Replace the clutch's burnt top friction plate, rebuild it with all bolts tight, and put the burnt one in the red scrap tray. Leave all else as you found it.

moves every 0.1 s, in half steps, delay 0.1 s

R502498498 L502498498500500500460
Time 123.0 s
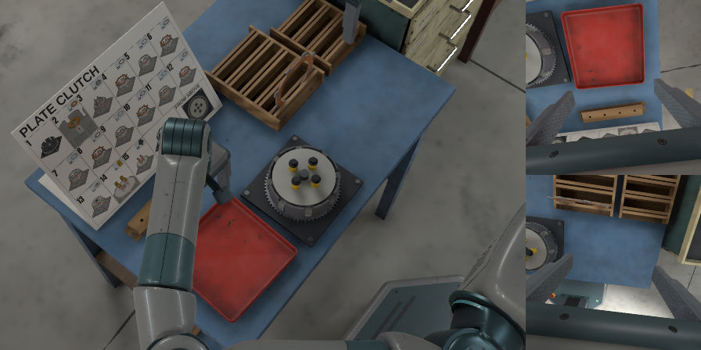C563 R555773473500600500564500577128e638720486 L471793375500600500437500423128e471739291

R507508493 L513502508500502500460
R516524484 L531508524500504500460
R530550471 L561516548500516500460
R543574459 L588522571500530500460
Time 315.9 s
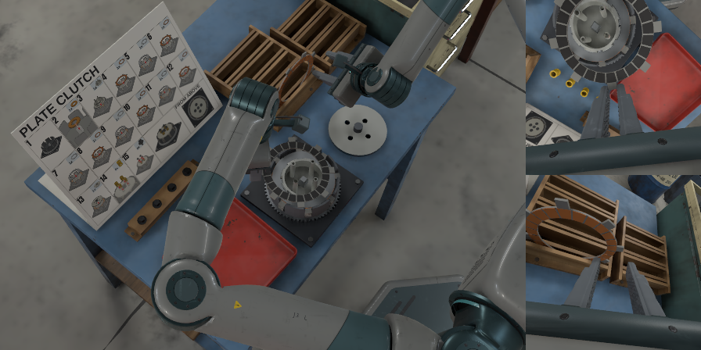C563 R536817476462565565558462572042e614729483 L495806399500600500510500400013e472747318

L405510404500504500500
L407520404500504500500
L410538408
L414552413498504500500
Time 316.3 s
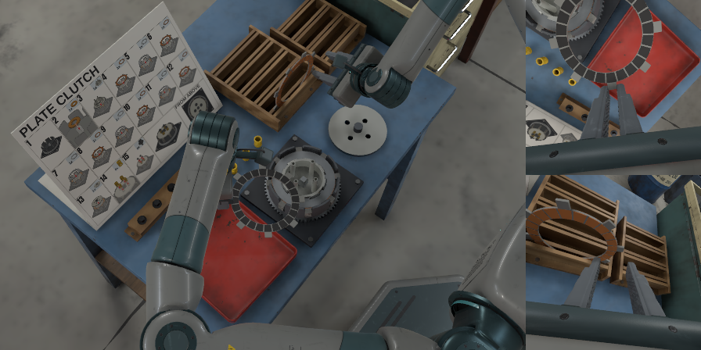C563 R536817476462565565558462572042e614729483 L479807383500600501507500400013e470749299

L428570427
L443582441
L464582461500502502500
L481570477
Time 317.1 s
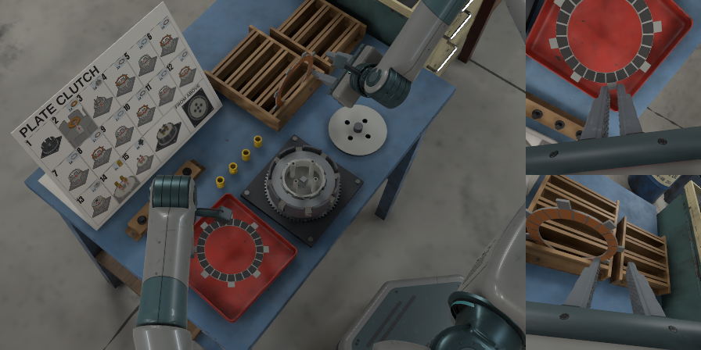C563 R536817476462565566558462572042e614729483 L463828367500600500505500400013e470760283

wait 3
L504498500
hold
hold
R495500507 L504510500
R486500514502500500500 L504524499
R482500518 L504536499
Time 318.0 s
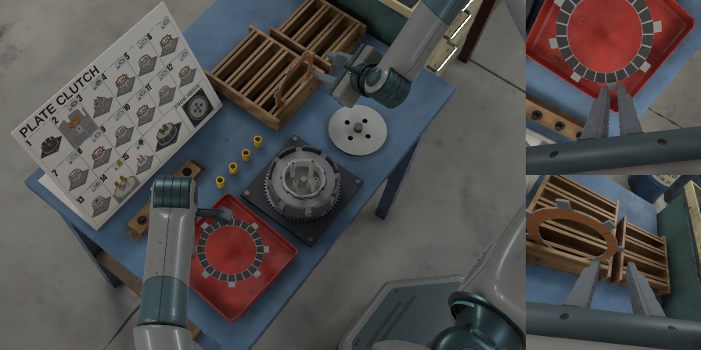C563 R535817476462565566558462572042e614729483 L463829368500600500505500400013e470760283

R482498516 L502540500
R484498514 L502540500
R486498512 L502538498
R491498509 L502534498
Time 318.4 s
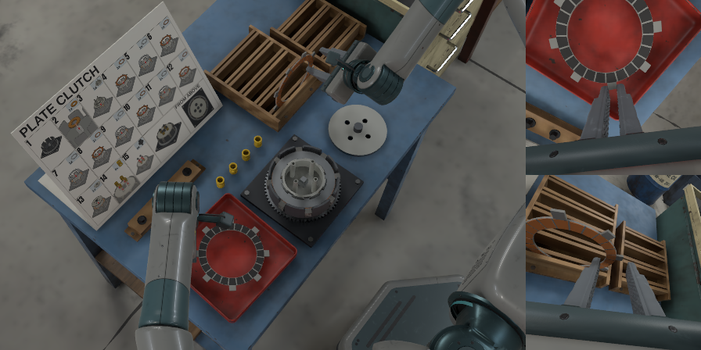C563 R532817479462565566558461572042e613730483 L463836368500600500505500400013e470764283

L502532498
L502522500
hold
hold
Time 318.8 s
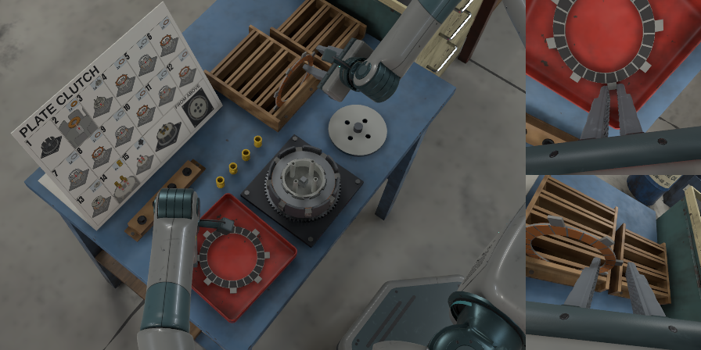C563 R531817480462565566558461572042e613730483 L463842367500600500505500400013e470766283

hold
R502498500500500500460 L502498500500500500511
R502498500500500500460
R502498500500500500474
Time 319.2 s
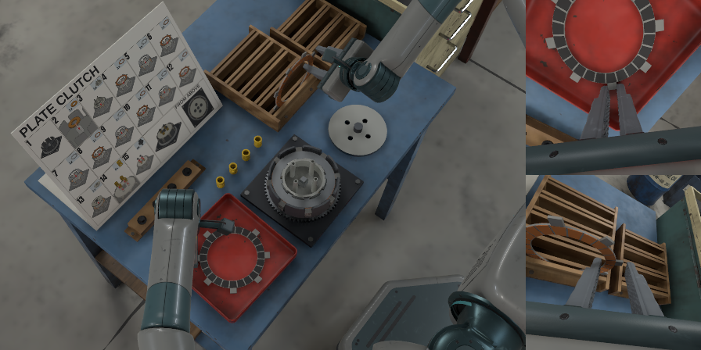C563 R531817480462565566558461572026e613730483 L463842367500600500505500400023e470767283

L502498498
R502496500 L502496498
R502478500 L502482498
R502456500 L502466500
R502436498 L502452500
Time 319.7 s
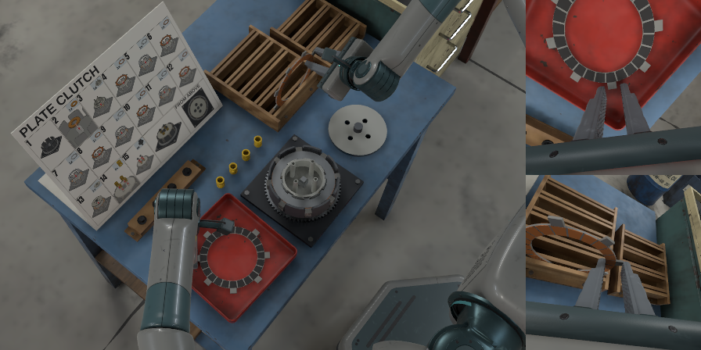C563 R531815481462565566558461572026e613730483 L463841367500600500505500400024e470767283

R502426498 L506440501
R502420498 L519414506
R504420497498502500500e524448489 L535388514
R507428479484510496500 L544384519
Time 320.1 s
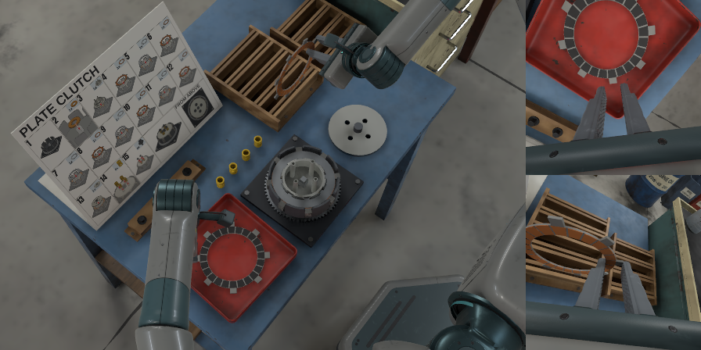C563 R530803480462565566558461572026e617723482 L464830368500600500505500400024e470763283

R511442457469518490500 L544404519
R514464431451528486500 L531442512
R516482415442532483500 L515472506
R518494405436536482500
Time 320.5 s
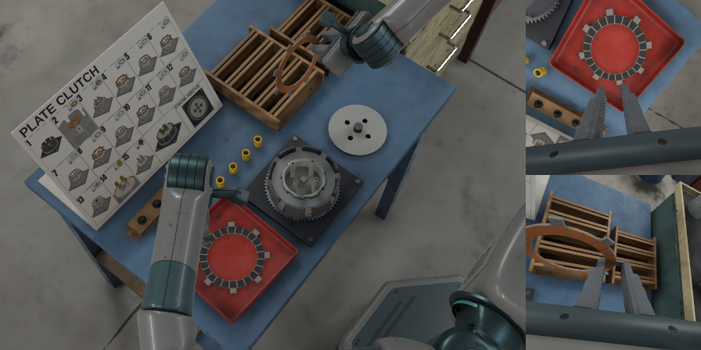C563 R532794473473578556564471571026e619714479 L471815371500600500505500400024e470755286

R518502399436538480500 L502496500
R521508398434538480500
R521510396434538480500e473528503
R519514396434538480500e477538509
